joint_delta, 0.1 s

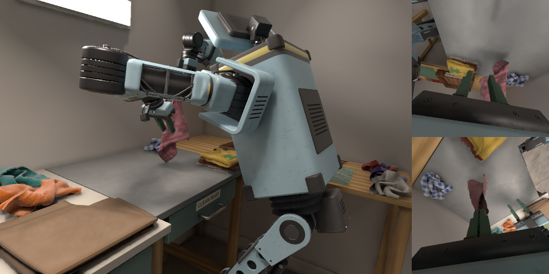R joints 127 16 -70 95 102 -101 19, 447 -3 1175, 8 18 -98, -90 44 1, 2. L joints 130 69 -106 134 111 -51 -29, 366 163 1016, 4 -60 -80, 100 6 0, 35. Torso joints 436. Base. Camera -325 909 1192, 55 -81 -19, -82 -57 7

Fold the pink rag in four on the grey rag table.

R510499495506496500575501 L497506499507487517516500 B500500500
